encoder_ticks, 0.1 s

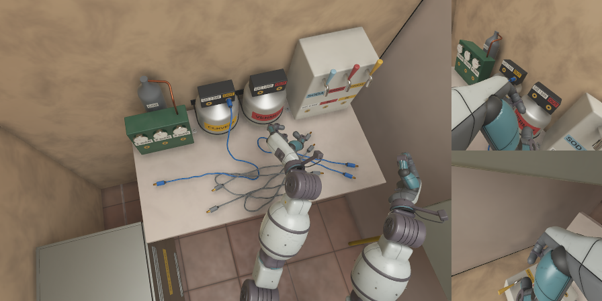R joints 17 -24 -5 126 -31 -57 139, 697 -125 357, 95 19 25, 31 -61 -73, 17, tips 24 32 133, 25 85 136, 9 54 93. L joints 32 11 -9 113 -12 -76 96, 788 222 280, 77 -37 -51, -41 -91 4, 17, tips 24 -32 133, 25 -84 135, 8 -54 93. Torso joints 560. Base. Camera 317 413 1243, 36 3 -93, 7 -100 0
2246,1781,1989,3481,1698,1399,3625,17,24,32,133,25,85,136,9,54,93,2407,2171,1946,3339,1910,1189,3144,17,24,-32,133,25,-84,135,8,-54,93,560,0,0,2048

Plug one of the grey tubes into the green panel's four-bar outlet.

2246,1777,1987,3479,1691,1401,3628,17,24,32,133,25,85,136,9,54,92,2406,2173,1949,3340,1915,1191,3143,17,24,-32,133,26,-85,135,8,-54,93,560,-1,-3,2037
